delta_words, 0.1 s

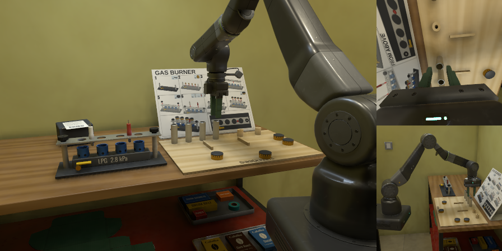R 102 217 1059, -1 100 0, 31 0 -95, 36. Base. Camera 325, 0 24 97, 100 1 0

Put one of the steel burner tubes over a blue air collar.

R down 5 B500500500
